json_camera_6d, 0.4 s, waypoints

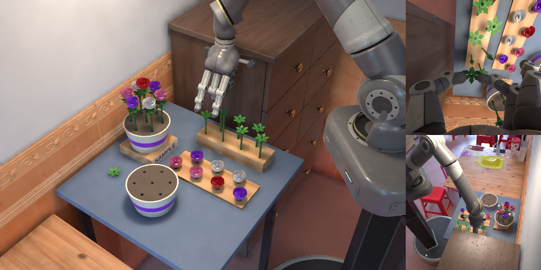R 61 -131 1459, -3 79 62, -48 53 -70, 21, tips 0 -26 158, 30 106 171, 0 18 160, -30 106 171. Base. Camera 1827, 0 -76 -65
{"arm": {"position": [0.061, -0.131, 1.459], "rotation": [0.879, 0.313, -0.360, -0.476, 0.532, -0.700], "gripper": 0.021, "thumb": [0.000, -0.026, 0.158], "index": [0.030, 0.106, 0.171], "middle": [0.000, 0.018, 0.160], "ring": [-0.030, 0.106, 0.171]}, "base": [0.000, 0.000, 0.000]}

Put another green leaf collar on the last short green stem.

{"arm": {"position": [0.060, -0.113, 1.472], "rotation": [0.879, 0.312, -0.361, -0.476, 0.532, -0.700], "gripper": 0.006, "thumb": [0.000, -0.023, 0.157], "index": [0.030, 0.107, 0.170], "middle": [0.000, 0.015, 0.159], "ring": [-0.030, 0.107, 0.169]}, "base": [0.000, 0.000, 0.000]}
